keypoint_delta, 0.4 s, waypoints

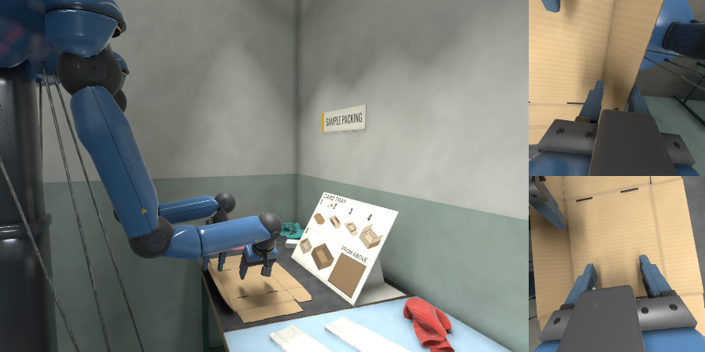R -35 410 992, -21 82 54, 93 0 37, 71. L -179 413 1047, -19 98 -7, -91 -21 -37, 42. Base. Camera 462, 0 10 100, 100 1 0

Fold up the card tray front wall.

R500500500 L495497498471499489551507521
